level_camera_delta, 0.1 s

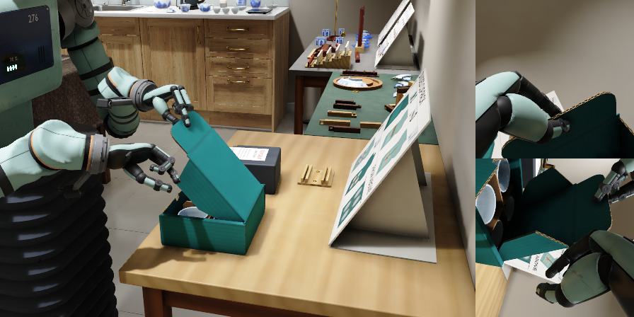R -119 364 807, 78 54 -31, 51 -28 81, 3, tips 13 28 104, 13 50 105, 5 37 62. L -104 302 940, 50 63 -60, -68 71 17, 0, tips 13 -33 104, 14 -43 105, 5 -38 52. Base. Camera 521, 0 37 93, 100 1 0

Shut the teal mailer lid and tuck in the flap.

R532497486510494514497t500505498i501494498m500500499 L500501500500500500500t502479491i504522489m500500501 B500500500
